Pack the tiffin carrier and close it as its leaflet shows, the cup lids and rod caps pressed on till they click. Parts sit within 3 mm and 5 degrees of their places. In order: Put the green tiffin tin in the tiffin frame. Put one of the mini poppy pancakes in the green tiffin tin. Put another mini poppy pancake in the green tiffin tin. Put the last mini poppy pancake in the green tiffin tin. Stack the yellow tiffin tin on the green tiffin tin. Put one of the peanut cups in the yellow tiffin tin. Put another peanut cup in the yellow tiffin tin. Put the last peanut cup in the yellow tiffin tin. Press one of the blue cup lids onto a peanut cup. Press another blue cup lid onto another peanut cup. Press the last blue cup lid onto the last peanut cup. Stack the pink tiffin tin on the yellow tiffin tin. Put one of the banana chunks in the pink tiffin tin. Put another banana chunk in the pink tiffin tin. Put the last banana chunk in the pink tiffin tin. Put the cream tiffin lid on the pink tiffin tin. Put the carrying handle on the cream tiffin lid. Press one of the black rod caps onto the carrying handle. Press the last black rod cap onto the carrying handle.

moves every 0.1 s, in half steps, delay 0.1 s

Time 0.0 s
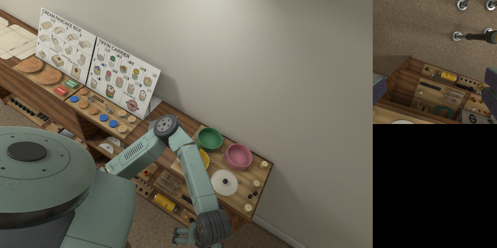C552 R538703283500600500402500519120e510664366

hold
B503500495
B511500483
B522500466
B532500451
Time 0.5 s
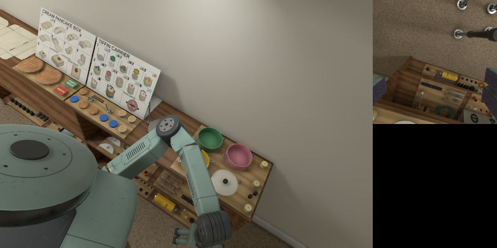C552 R539703282500600500402500522120e512664366

B539499439
B543499433
B544499431
B542499436
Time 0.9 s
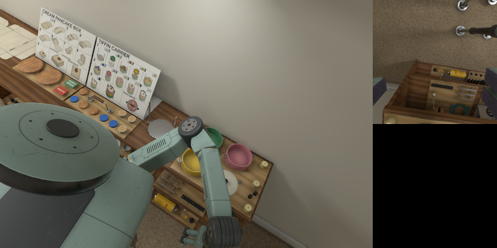C552 R545703280500600500408500539120e532664367

B535499445
B527499458
B517500473
hold
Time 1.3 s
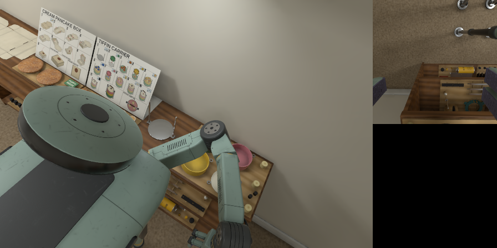C552 R550704277500600500414500552120e551664364

hold
hold
hold
hold
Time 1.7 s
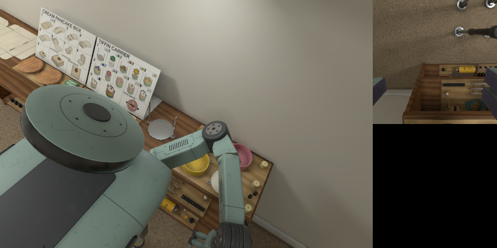C552 R550703276500600500415500552120e553664364

hold
R505504529500502500460
R510510559500504500460
R515514586500506500460
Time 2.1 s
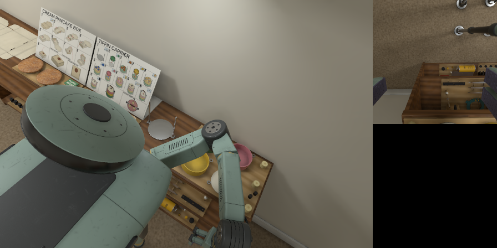C552 R551704280500600500415500553118e553665366

R516516598500508500460
R517518606500510500460
R519518609502510500460e447520601
R519518609502508500460e436510596
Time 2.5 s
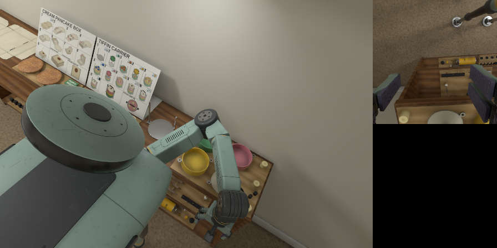C552 R554708301500600499419501558086e548672385

R519516609502508500460e422500592
R517518606502508502460e425510585
R517518606502508500467e416502576
R519518607502510500500e416508570
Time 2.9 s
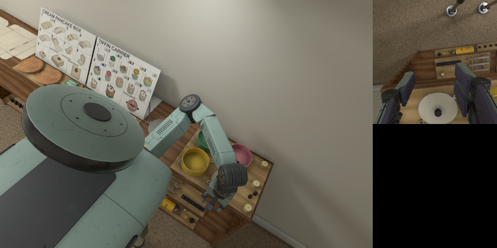C552 R558711323500600500422500563050e533674404

R519516607502510500500e411502561
R519518609502508500500e414508555
R517518606502508500500e415500543
R517518608500508500500e419510540
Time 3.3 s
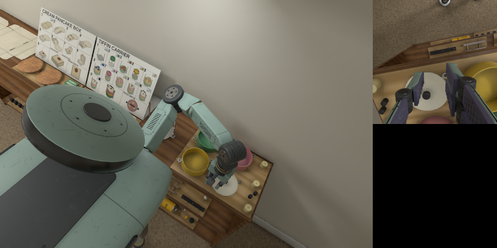C552 R561715345500600500427500568030e515676417

R519518609500508500500e424504530
R519516607502508500500e433502523
R519516609502510500500e442510520
R517516608502510500500e444506516
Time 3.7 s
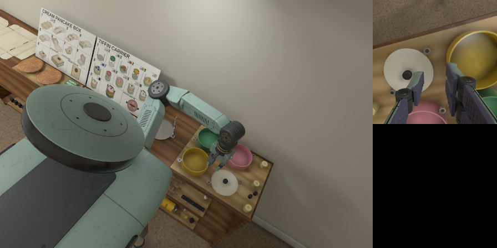C552 R565718368500600500431500572030e499677424

R517518604502508498500e451496509
R518516598502508498500e461502508
R517514590
R513512570500506500500
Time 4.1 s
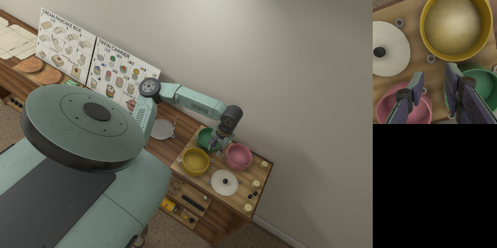C552 R568722389500600500436500577030e489678427

R507508545
R504504521
R501500506
hold
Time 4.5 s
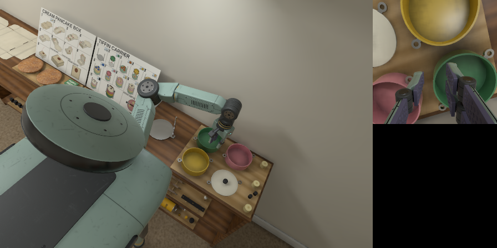C552 R570724398500600499437500578030e487681428

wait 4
R500500498
hold
hold
hold
R513518511
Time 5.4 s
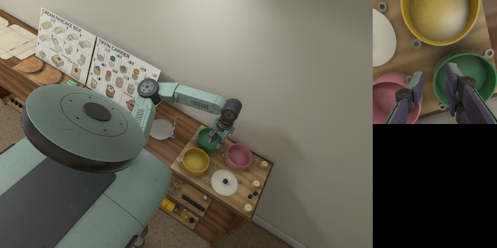C552 R570723397500600500437500578030e487681428

R528540523
R537562530
R539574530
R528574523
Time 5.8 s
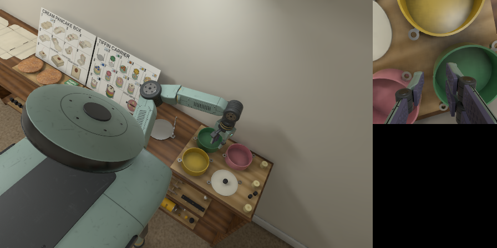C552 R574731401500600499437500578030e490685428

R517568512
R506550505
R502534500
R498518500
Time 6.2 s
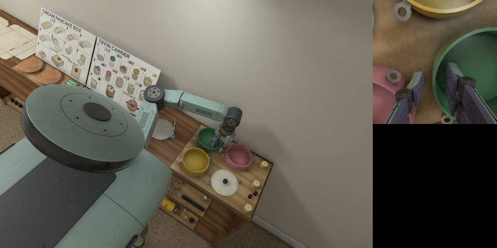C552 R579744404499600499437500578030e492692429

hold
hold
R500500500500500500470
hold
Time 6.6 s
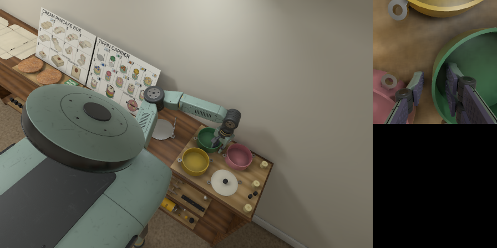C552 R578747404500600500437500578030e492693429

hold
hold
hold
hold
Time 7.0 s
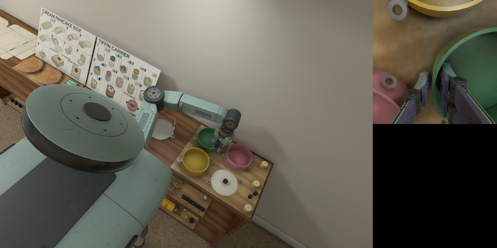C552 R578747404500600500437500578010e492693429

hold
hold
hold
hold
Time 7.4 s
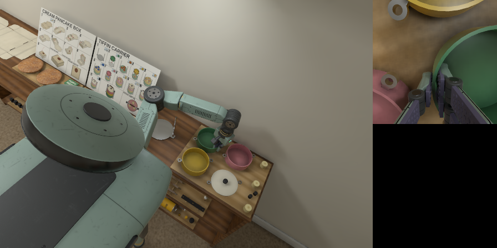C552 R578747404500600500437500578006e492693429

R500470500
R500438500
R500410502502498500500
R496396504502496500500
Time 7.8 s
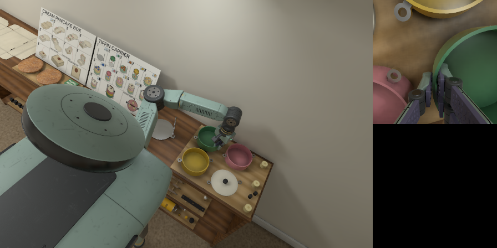C552 R578741404500600499437501578006e492690429

R485394508500486500500
R474404515500476500500
R466426521500468500500
R461446522500466502500
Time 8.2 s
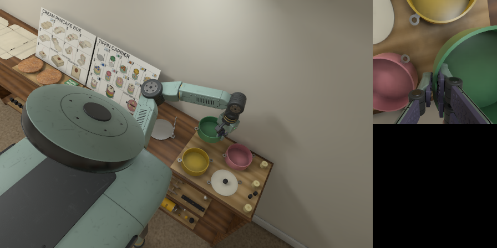C552 R576720406501600500430501571006e490679427

R459460524500464502500
R459464524502462502500
R461464522502462500500
R461464522500464500500
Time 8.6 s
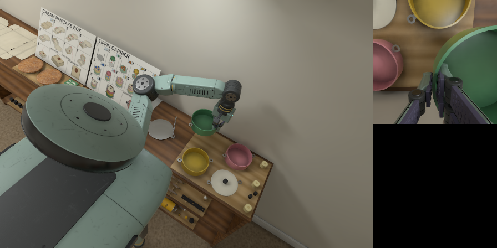C552 R567710411500600500414500550006e481674426

R459468524500464502500
R459470526500462502500
R459472524500462500500
R459474524500462500500
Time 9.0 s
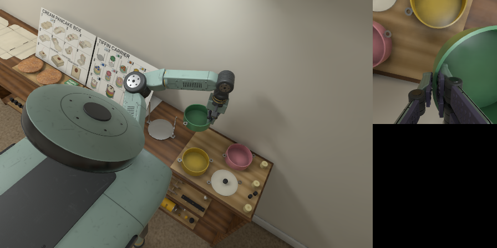C552 R559703416500600500403500525006e473669424

R459480524500462502500
R459484524500462502500
R459488524500462502500
R459490524500462502500
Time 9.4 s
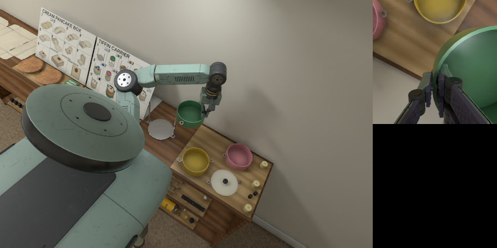C552 R551699421501600500400501498006e464666422

R459490526500462502500
R459490524502464500500
R459490524502462500500
R459492524500462502500
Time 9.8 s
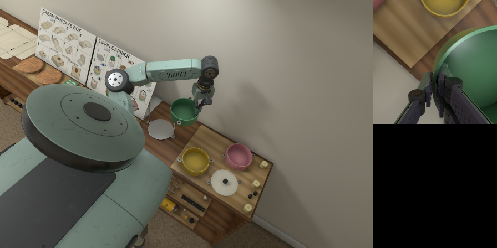C552 R542697426501600500404501471006e456664420

R459492524498462502500
R459492524500462502500
R459492524500462502500
R459492524500462502500
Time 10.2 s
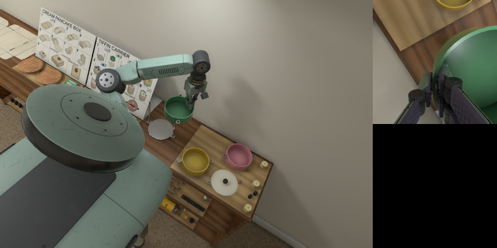C552 R534696431500600500416500446006e448662416

R459492524500462500500e466486476
R459490524500464500500e468486477
R459490524500462502500e470488477
R459492524500462502500
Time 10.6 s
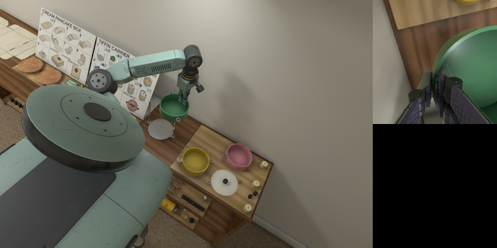C552 R525694436501600500434501425006e442660412

R459492524500464502500e475504489
R459490524500464500500e476518500
R459492524500462500500e476514496
R459492524498462500500
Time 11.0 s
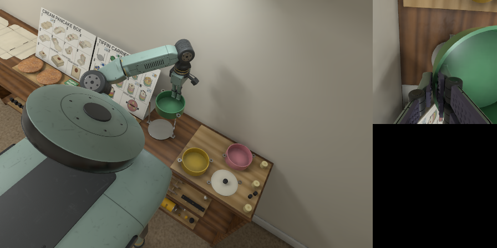C552 R517693441500600501456501410006e437660409

R459492524498462502500
R461494524500462502500
R464504520500466500500
R466516519500470500500
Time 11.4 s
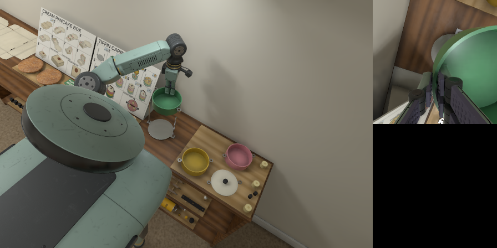C552 R508691446500600500483500402006e432660406

R472536515500476500500
R485550510500484500500
R491556505500492500500
R496556502498496500500
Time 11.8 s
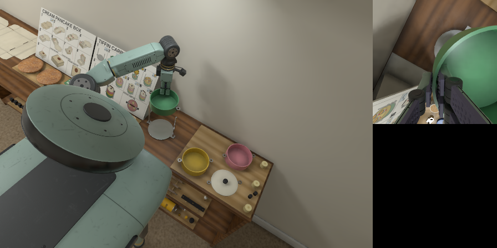C552 R503698449500600501500501400006e428662404

R498550500
R500542500
R500524500
hold
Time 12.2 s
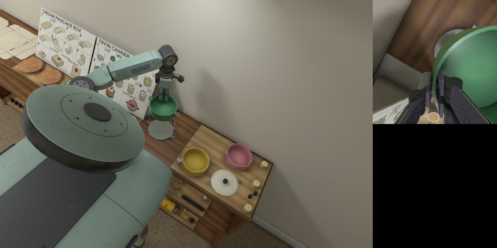C552 R502709449500600500502500400006e425666405

hold
hold
R498498498
R496502496498498500500
R497506494496498500500
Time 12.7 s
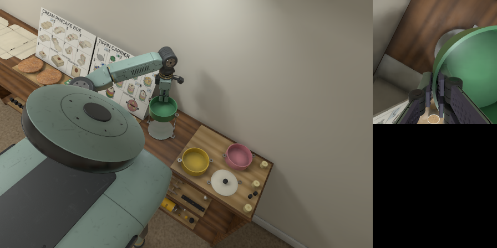C552 R502710449500600500502500400006e425667406

R498508496
R500510498
R500510500
R500508500
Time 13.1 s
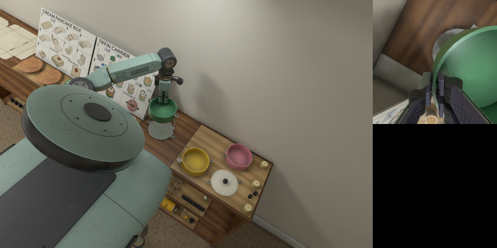C552 R502712448500600499503499400006e424668406

hold
hold
hold
R500526500
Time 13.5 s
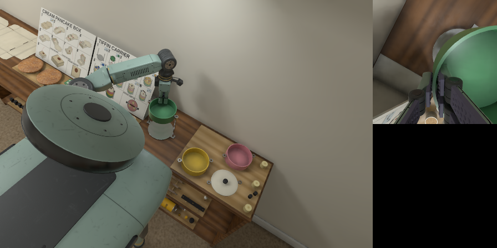C552 R502713448500600499503499400006e424668406

R500552500
R500570500
R500576500
R500578498
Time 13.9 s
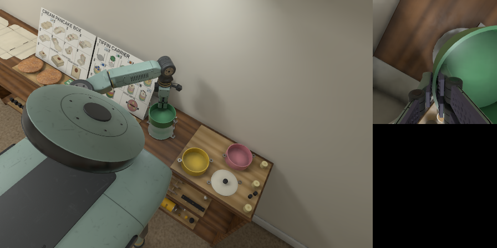C552 R502724449500600499503499400006e423672407

R500578498
R500574500
R500568500
R500552500
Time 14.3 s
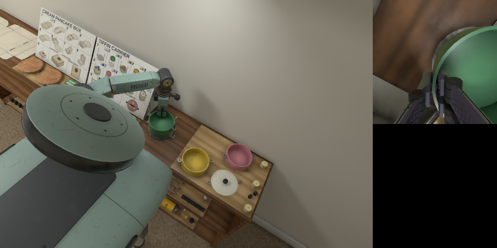C552 R502740449500600499503499400006e421680408

R500534500
R500516500
R500506500500500500518
hold
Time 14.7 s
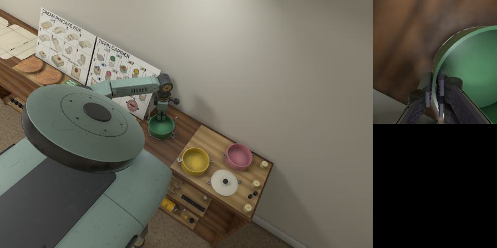C552 R502747448501600499503499400006e420683409

hold
hold
hold
hold
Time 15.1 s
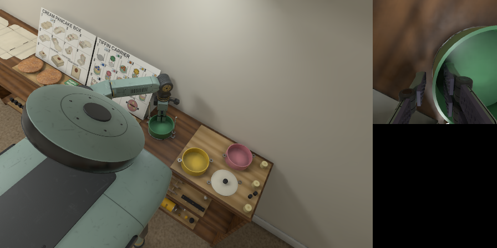C552 R502747448500600499503499400024e420683409

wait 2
R500474500
R500444500
R498414498
R494402497
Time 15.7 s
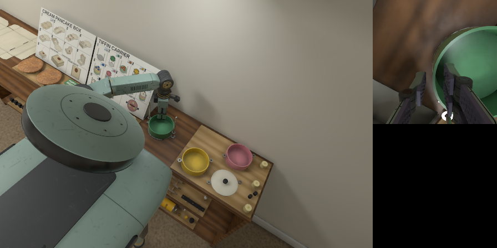C552 R502739448500600499503499400024e421681409

R477402492500496500500
R455414483500492500538
R428442474500486500500
R409476468500482500500
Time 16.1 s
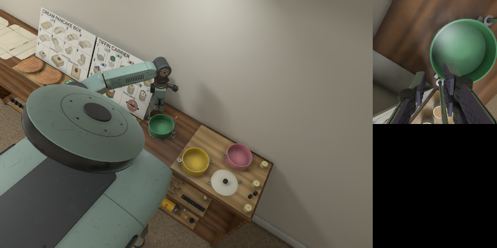C552 R495720446501600499507499400027e419672403

R397500467498480502500
R392510471498478502500
R392516479498476502500
R393516487500476500500
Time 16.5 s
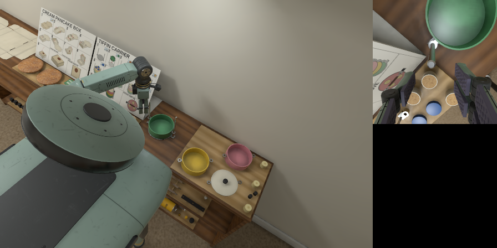C552 R475720440501600499521499402059e405673388

R390518497500474500500e458514425
R391518507500472502500
R396518517500472502500
R395518525500470502500
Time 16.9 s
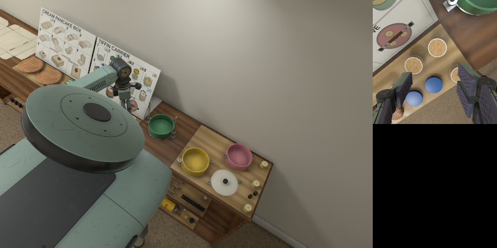C552 R452724440501600500539499408062e396676372

R396518531500470502500
R398518534500470502500
R398520534502470502500
R398522534502470502500
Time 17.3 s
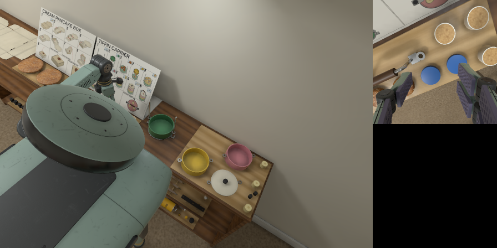C552 R431727446501600499558499419062e392680366

R408528531502474502500
R423532526502478500500
R448536519500484500500
R473534511500492502500
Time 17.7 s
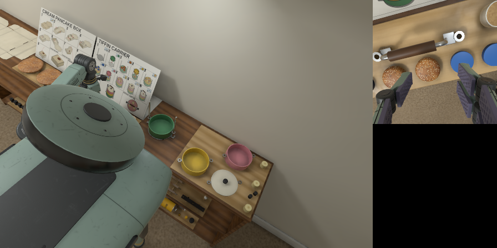C552 R413733451501600500572499430062e391683364

R491522505
hold
hold
R500500500
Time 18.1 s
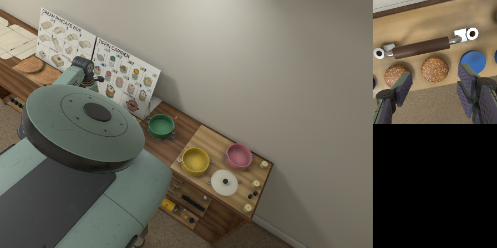C552 R410737452500600500573500432062e391685365

R500504500
R500522500
R500542500
R502554500
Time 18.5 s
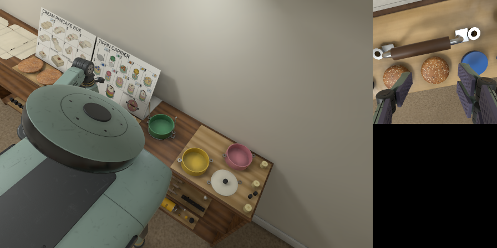C552 R410740452500600500573500432062e390686365

R502552500
R500540500
R500528500
R500516500
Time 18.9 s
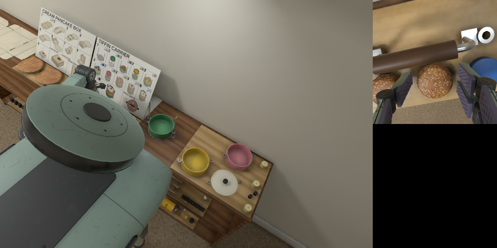C552 R411749452500600500573500432062e390691365

hold
hold
R500498500502500500481
hold
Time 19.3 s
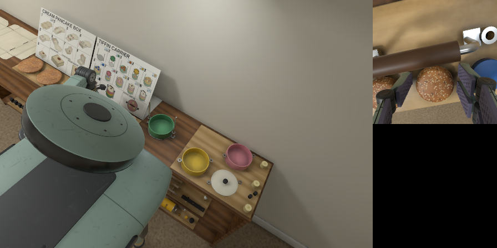C552 R411751452500600500573500432062e389692365

R500500500
hold
hold
hold
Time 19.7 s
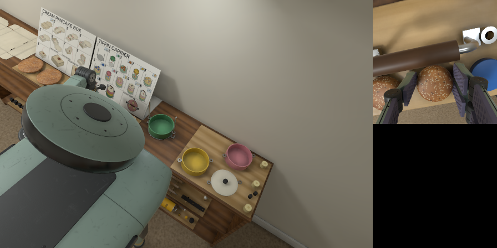C552 R411751452500600500573500432049e389692364

hold
hold
hold
R500474500
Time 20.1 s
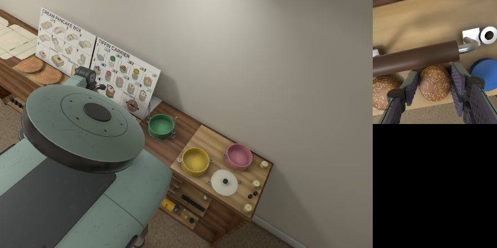C552 R411751452500600500573500432045e389692364

R502442500
R512416497500502500500
R527406493498506500500
R550414487498512500500
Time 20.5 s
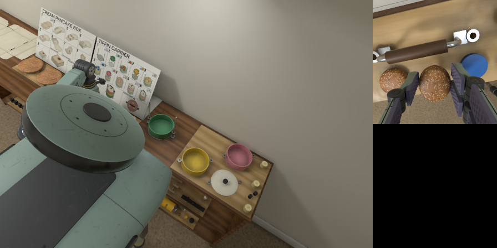C552 R412738452500600500572500431044e390687364

R570424483500516500500
R587440479500520500500
R593452478500522500500
R597460478498524500500
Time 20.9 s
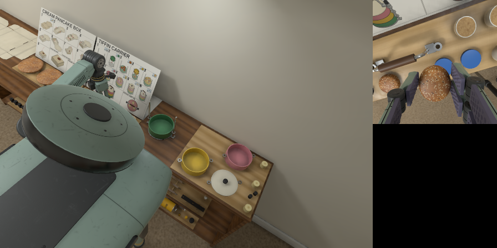C552 R427723448499600501564501423044e393678366

R599460478498524498500
R597460478498522498500
R597462476500522498500
R597462476500524500500
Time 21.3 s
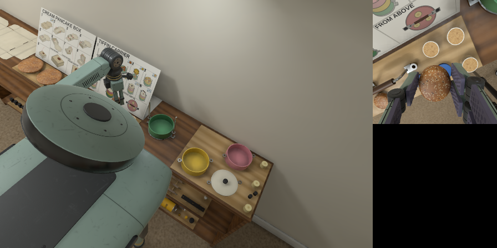C552 R448715444500600500550500413044e396673370

R599460476500524500500
R599458478498524498500e533486554
R597460478498522498500e532500562
R599462478498522498500e539500566
